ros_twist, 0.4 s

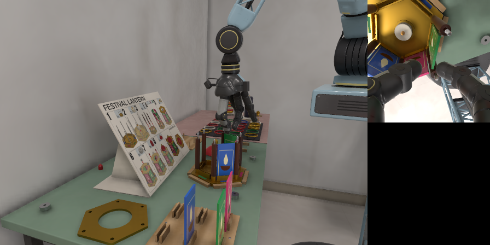R 404 276 173, -2 -10 -100, -16 -98 10, 18, tips 0 -21 176, 30 108 170, 0 20 178, -30 108 170. Camera 88 1027 357, 55 -81 -21, -83 -57 0

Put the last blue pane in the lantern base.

twist: {linear: {x: -0.052, y: 0.242, z: 0.106}, angular: {x: -0.01, y: -0.01, z: 1.22}}
gripper: {position: 0.027}
thumb: {thumb_x: 0.000, thumb_y: 0.000, thumb_z: 0.000}
index: {index_x: 0.000, index_y: 0.027, index_z: -0.022}
middle: {middle_x: 0.000, middle_y: 0.000, middle_z: 0.000}
ring: {ring_x: 0.000, ring_y: 0.015, ring_z: -0.012}
